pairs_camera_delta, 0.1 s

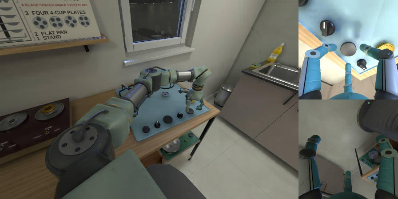R 451 277 66, 0 76 64, -64 -50 59, 142, tips 0 -82 147, 71 41 147, -71 41 147. L 274 50 721, 1 77 64, -28 -62 74, 67, tips 0 41 147, 36 -21 147, -36 -21 146. Base. Head 50 40. Camera 559, 0 -76 -65

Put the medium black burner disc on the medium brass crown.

R: index index_x=+0 index_y=+0 index_z=+0 | L: position x=+0 y=+18 z=+16 grip=-1 thumb thumb_x=+0 thumb_y=-2 thumb_z=+0 index index_x=-2 index_y=+1 index_z=+0 middle middle_x=+1 middle_y=+1 middle_z=+0 | base forward=+0 left=+0 turn_left=+0.0
